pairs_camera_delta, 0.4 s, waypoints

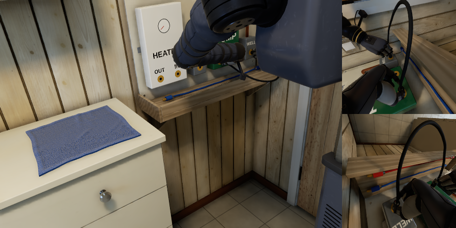R 442 -307 1383, -19 -10 98, -55 84 -2, 6, tips 15 31 124, 15 61 126, 6 43 73, -10 40 65, -21 39 59. L 265 -242 1290, -43 10 90, -84 31 -44, 8, tips 15 -32 124, 15 -65 125, 7 -44 73, -10 -40 65, -21 -39 58. Base. Camera 482, -10 -89 -44

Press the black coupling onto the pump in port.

R: position x=-1 y=+0 z=+0 rotation rx=+0.0 ry=+0.1 rz=+0.1 grip=-6 thumb thumb_x=+0 thumb_y=+6 thumb_z=-2 index index_x=+1 index_y=-8 index_z=-3 middle middle_x=+0 middle_y=+0 middle_z=-2 ring ring_x=+0 ring_y=+0 ring_z=-2 little little_x=+1 little_y=+0 little_z=-2 | L: position x=-1 y=+1 z=+0 rotation rx=-0.1 ry=-0.1 rz=+0.1 grip=-7 thumb thumb_x=+1 thumb_y=-5 thumb_z=-1 index index_x=+1 index_y=+7 index_z=-2 middle middle_x=+0 middle_y=+0 middle_z=+1 ring ring_x=+0 ring_y=+0 ring_z=+1 little little_x=+0 little_y=+0 little_z=+1 | base forward=+0 left=+0 turn_left=+0.0
